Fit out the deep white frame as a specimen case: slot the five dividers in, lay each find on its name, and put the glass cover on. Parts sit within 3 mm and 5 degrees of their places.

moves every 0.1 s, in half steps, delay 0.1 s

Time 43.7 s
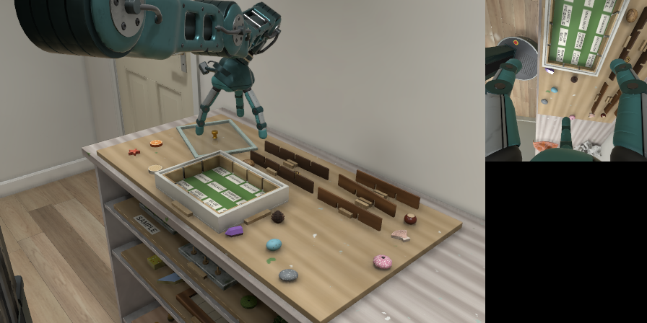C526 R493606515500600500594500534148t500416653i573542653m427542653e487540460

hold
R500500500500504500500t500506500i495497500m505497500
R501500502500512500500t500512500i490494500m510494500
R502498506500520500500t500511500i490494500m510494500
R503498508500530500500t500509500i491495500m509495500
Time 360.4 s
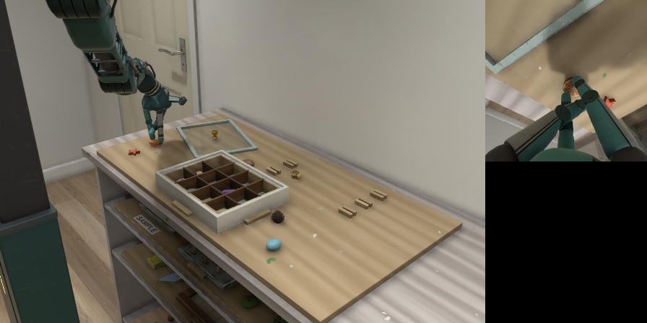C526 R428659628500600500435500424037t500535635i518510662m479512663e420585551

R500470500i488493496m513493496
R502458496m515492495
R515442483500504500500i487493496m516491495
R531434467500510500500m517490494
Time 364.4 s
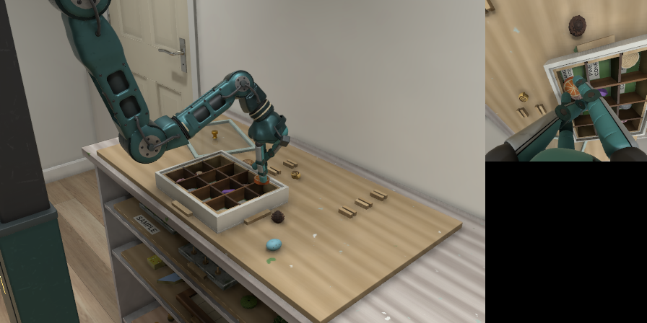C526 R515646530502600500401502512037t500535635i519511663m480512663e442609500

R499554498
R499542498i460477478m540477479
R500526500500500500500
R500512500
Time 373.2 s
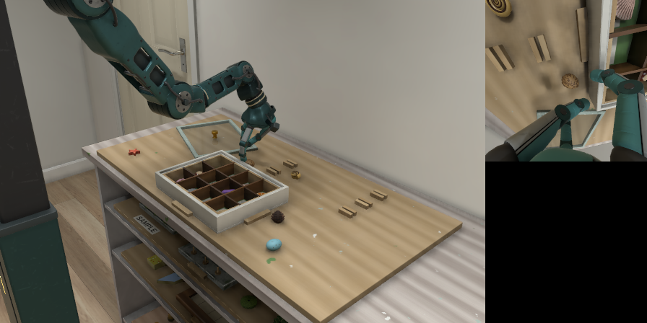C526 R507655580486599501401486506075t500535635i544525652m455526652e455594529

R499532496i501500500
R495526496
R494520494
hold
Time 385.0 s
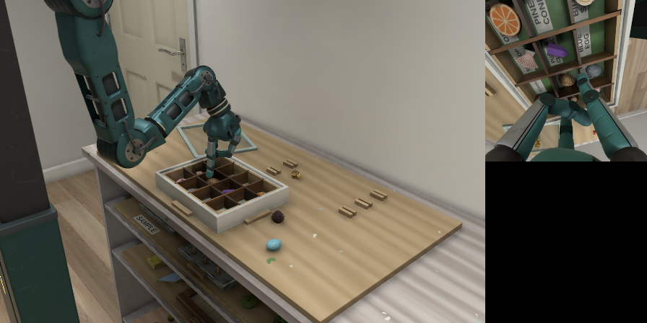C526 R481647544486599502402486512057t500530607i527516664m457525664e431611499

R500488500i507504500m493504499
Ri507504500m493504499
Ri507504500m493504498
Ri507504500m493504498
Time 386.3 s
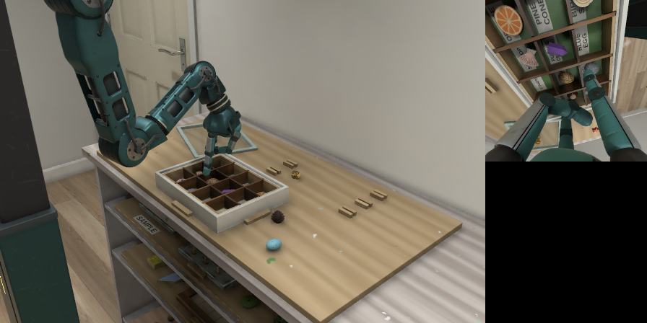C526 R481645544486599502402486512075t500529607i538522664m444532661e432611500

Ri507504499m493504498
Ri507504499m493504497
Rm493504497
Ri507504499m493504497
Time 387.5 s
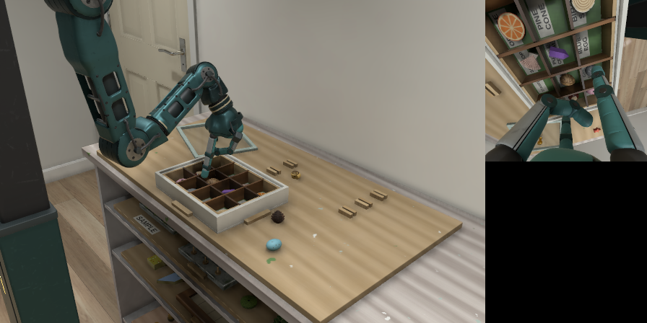C526 R484645542486599502402485514096t500529605i550529663m429541656e432611499

R570496436502514503500i507504498m494504496
R577496428501516504500m496502497
R578498426499516503500i507504498m501500500
R578498426499516503500i507504498m504498501
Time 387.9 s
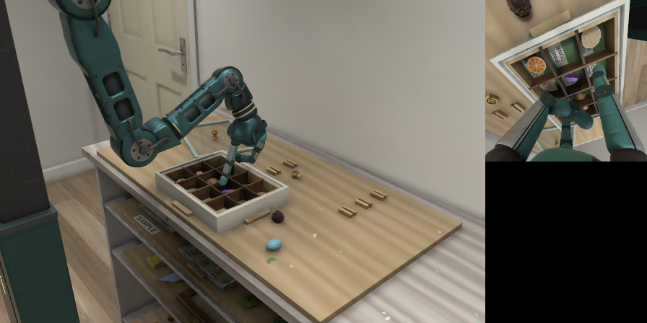C526 R499644528483598505405482525102t500528603i552530662m423545652e438610499

R577496428501516504500t500500501i507504498m506497502
R577496428501518504500i507504498m505497502
R576502430499516503500i507504498m506497502
R560522442500512500500t500500498i507504498m506497501
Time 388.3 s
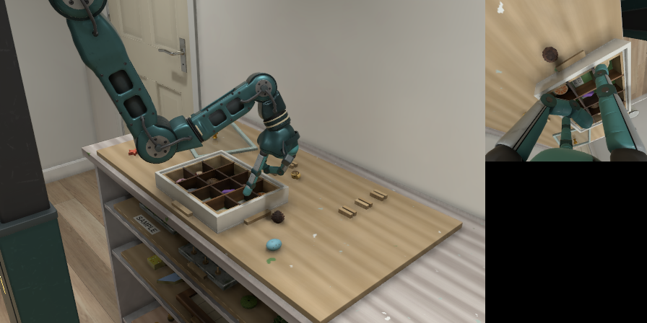C526 R516644512480598509409478537100t500528604i556532661m429541654e450607497

R542540459500510500500t500499497i507504498
R521542481i507504497m504497500
R507532496i507504497m505497500
R498518501i507504497m506497500
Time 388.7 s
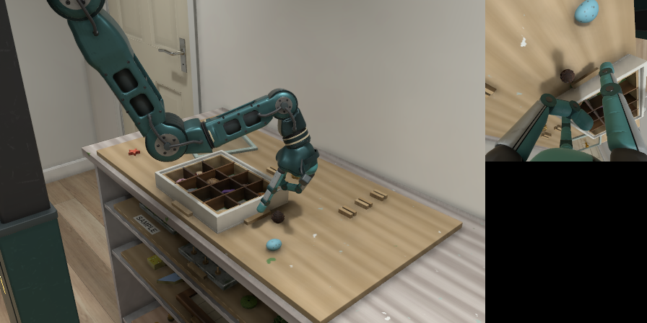C526 R524651504480597510412477541099t500527601i562536660m435537655e456605495

R498506501m506496500
Rt500500501i507504497m506496500
Rt500501501i507504497m506496500
Rt500501501i507504497m506496499
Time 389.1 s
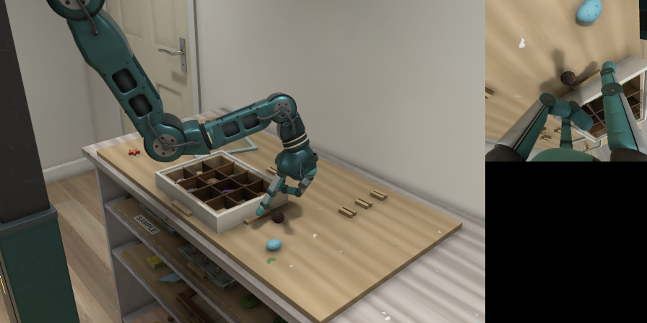C526 R524653504480598510412478541095t500527601i565537658m443533655e456605495

Rt500501501i507504497m506497499
Rt500501502i507504497m505497499
Ri507504497m506497499
Ri507504496m505497498
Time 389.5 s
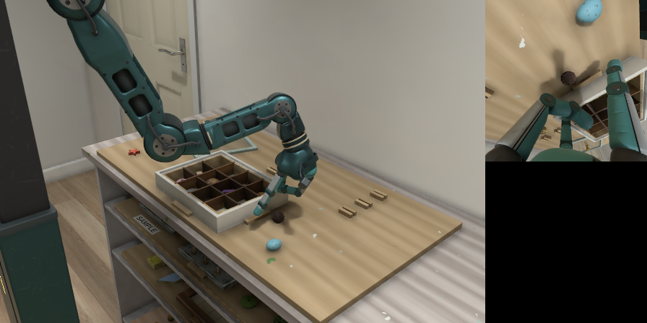C526 R524653504480598510412478541096t500529603i571541656m450529654e455605495

Rt500499498i506504496
Rt500499497i504502497m502499499
Ri499500500
Ri496498501
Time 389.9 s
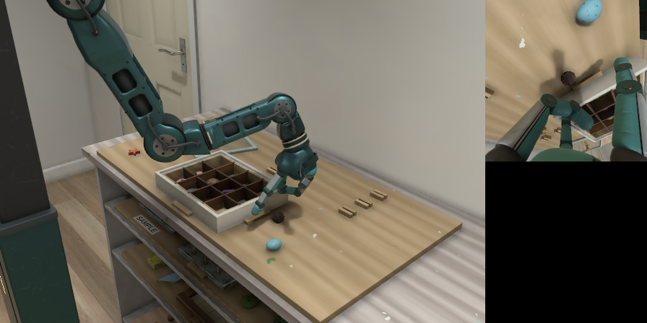C526 R524653504480598510412478541097t500528601i577545652m455526652e455605495

Ri494497502
Ri495497502
Rt500500501i494497502
Ri494497501
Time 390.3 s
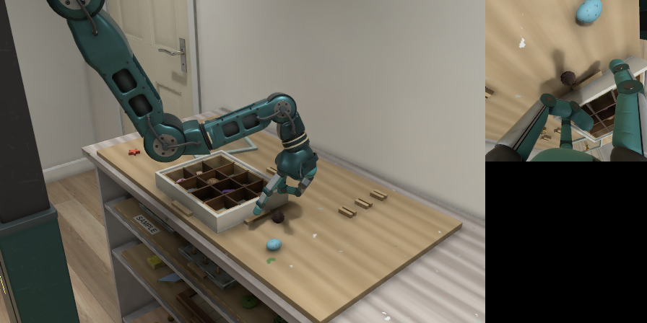C526 R524653504480598510412478541092t500528601i571541654m455526652e455605495

Rt500500502
Ri496497500
Rt500501502i495497500
Rt500501502i494497500
Rt500501502i500500498
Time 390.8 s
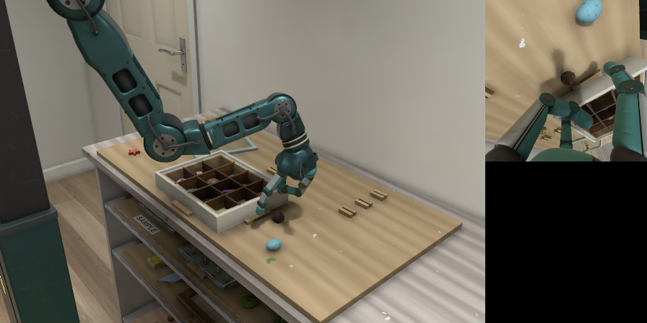C526 R524653504480598510412478541086t500528603i564537655m455526652e455605495

Rt500501502i494496500
Rt500500502i493496500
Ri491495500
Rt500500501i493496500
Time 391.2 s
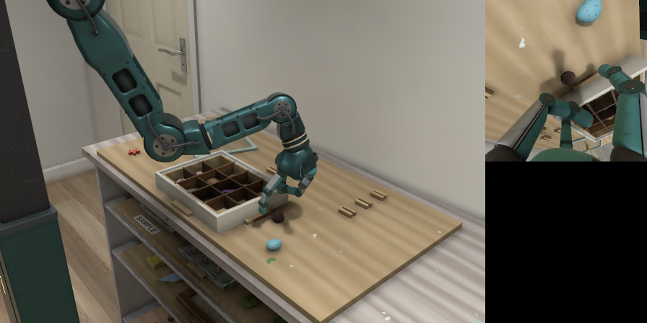C526 R524653504480598510412478541081t500529606i556532655m455526652e455605495

Ri494496499
Ri494497499
Ri495497498
Ri496498499
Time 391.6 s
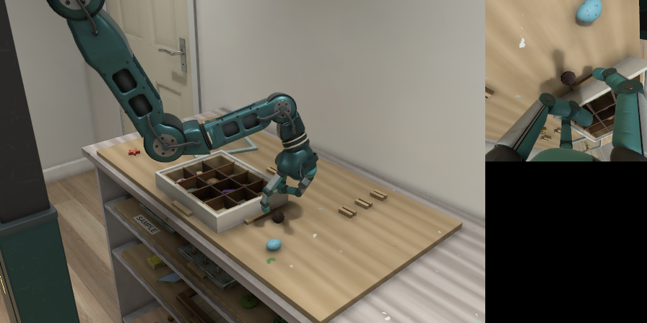C526 R524653504480598510412478541075t500530607i548528654m455526652e455605495

hold
hold
R500512500
R500524500
R503532501
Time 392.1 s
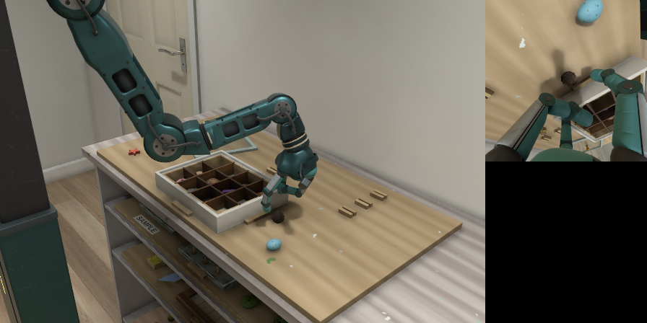C526 R524654504480598510412478541073t500530607i546526653m455526652e455605495

R503534501501500502500t500500501
R500528500
R500518500t500499500
R500510500
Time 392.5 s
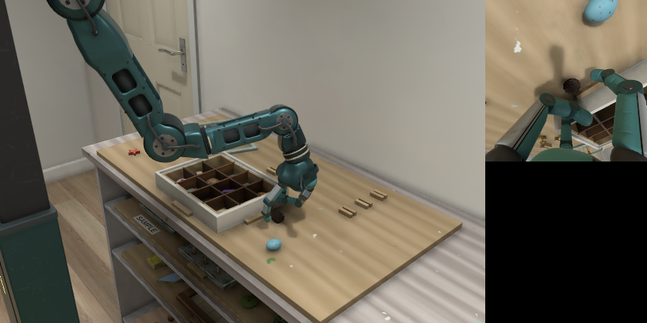C526 R524661504479597510412477541073t500530607i545526653m455526652e455605495

hold
Rt500500499
hold
Rt500501500
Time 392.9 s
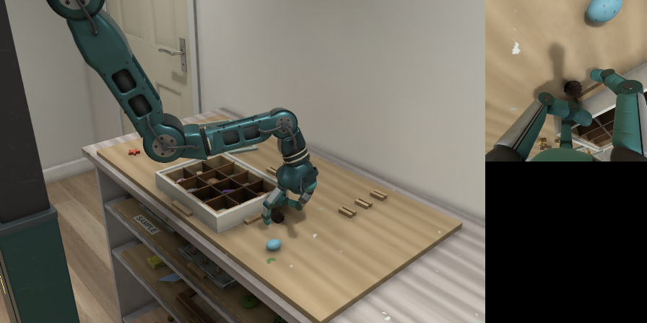C526 R524662504479597510412477541073t500529606i546526653m455526652e455605495

hold
Rt500500499
Rt500499500
Rt500504508i491495505m509495506
Rt500508521i472484509m528484509
Rt500503529
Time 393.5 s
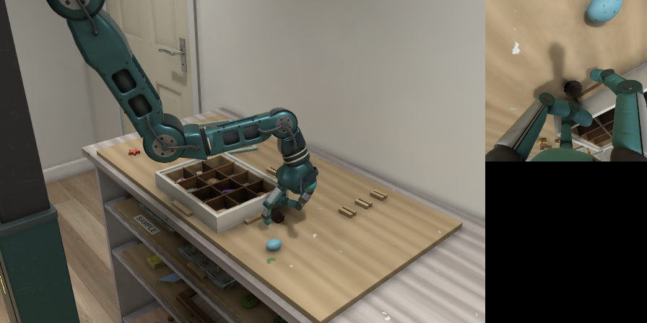C526 R524662504479597510412477541072t500530608i544526654m456526654e455605495

Rt500500520
Rm510494500
Rt500501499i496497500m505497500
hold
